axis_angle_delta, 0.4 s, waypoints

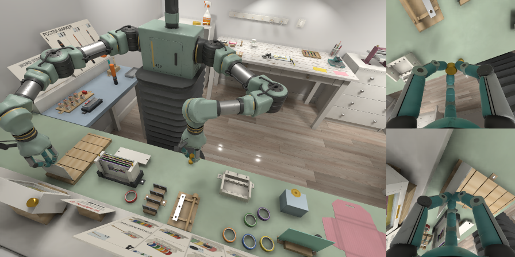R 658 -270 121, 0 0 -100, -100 -1 0, 0, tips 0 -7 146, 6 5 145, -4 5 146. L 449 255 144, 0 0 -100, 11 -99 0, 20, tips 0 19 146, 14 -9 147, -15 -9 146. Base. Camera 911 360 742, -71 -17 -68, -29 95 6

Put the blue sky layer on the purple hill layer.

right position: -0.1 0.1 9.4; gripper: 2.9; thumb: 0.0 2.5 -1.7; index: -2.7 -1.7 -2.4; middle: 2.7 -1.8 -2.7
left position: 0.0 0.0 0.0; rotation: -0.91 -0.35 0.21 0.1; gripper: 0.5; thumb: 0.1 -1.0 -0.5; index: -0.9 0.5 -0.5; middle: 1.1 0.8 -0.6
base: 0.0 0.0 0.0
